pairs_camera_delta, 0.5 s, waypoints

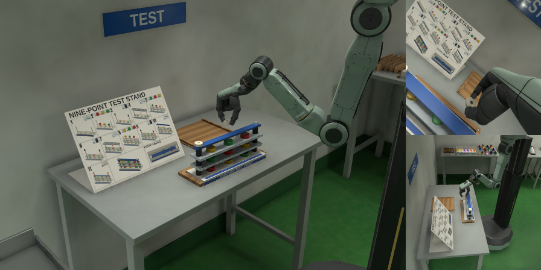R 97 -60 1744, -2 91 42, -75 -29 59, 12, tips 21 35 148, 21 78 150, 9 54 75, -13 52 67. Base. Camera 863, 0 -90 -43

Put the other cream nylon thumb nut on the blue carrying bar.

position x=+94 y=-26 z=+20 rotation rx=+0.0 ry=+4.6 rz=+1.2 grip=-12 thumb thumb_x=+2 thumb_y=+10 thumb_z=-3 index index_x=+2 index_y=-10 index_z=-2 middle middle_x=+0 middle_y=-1 middle_z=+1 ring ring_x=+0 ring_y=+0 ring_z=+0 | base forward=+0 left=+0 turn_left=+0.0
